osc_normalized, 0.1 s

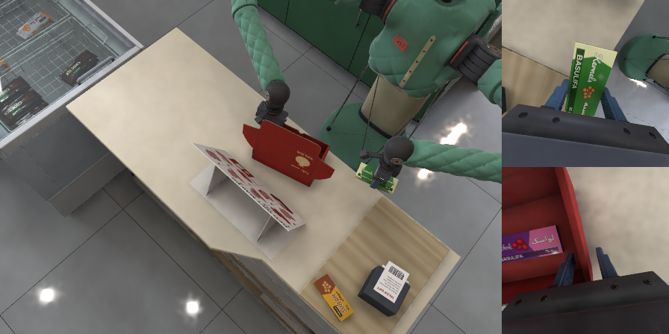R 733 -202 42, 16 5 -99, 26 -97 0, 40. L 655 231 147, 0 0 -100, -97 -26 0, 57. Base. Camera 1446 279 1499, -34 -26 -90, -69 72 5

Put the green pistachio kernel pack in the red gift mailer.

[0.004, 0.000, 0.032, 0.000, 0.000, 0.000, 0.28, 0.000, 0.000, 0.000, 0.000, 0.000, 0.000, 0.14, 0.000, 0.000, 0.000]
